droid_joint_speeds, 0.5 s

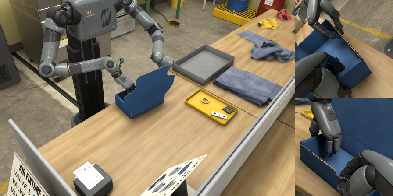R joints 8 35 -55 122 1 -66 66, 434 -28 875, -5 25 -97, 99 11 -2, 0, tips 17 40 122, 24 55 124, 6 52 124, -13 49 121. L joints 31 39 -44 97 71 -73 -53, 511 100 850, 3 17 -99, 12 98 17, 37, tips 17 -30 123, 27 -82 125, 6 -84 125, -15 -78 121. Torso joints 734. Base. Camera 1296 -775 1804, -52 55 -65, 69 72 5

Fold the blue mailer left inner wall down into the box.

[0.00, 0.00, 0.00, 0.00, 0.00, 0.00, 0.00, 1.00, 0.000, 0.000, 0.000, 0.000, 0.000, 0.000, 0.000, 0.000, 0.000, 0.000, 0.000, 0.000, -0.04, 0.02, 0.02, 0.03, 0.00, 0.05, -0.03, 0.67, 0.000, -0.004, -0.002, 0.001, 0.005, 0.001, 0.000, 0.004, 0.000, 0.000, 0.000, 0.000, 0.000, 0.000, 0.000, 0.000]
